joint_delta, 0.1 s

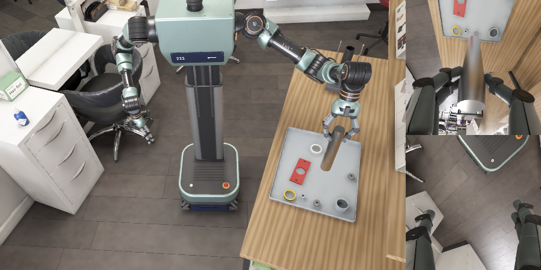R joints -49 32 119 22 -68 -34, 160 -337 817, 0 0 -100, 64 77 0, 126, tips 0 -75 146, 12 74 147, -12 74 147. L joints 40 56 90 -120 110 78, 543 509 1245, 33 -8 -94, 25 97 1, 30, tips 0 24 145, 12 -24 146, -12 -23 146. Torso joints 850. Base. Camera 1266 123 2129, -64 -7 -77, -4 100 -6

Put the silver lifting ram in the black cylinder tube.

R495500503497504502500t500500500i500500500m500500500 L494513506515495506486t500476489i500521493m500520493 B495503507
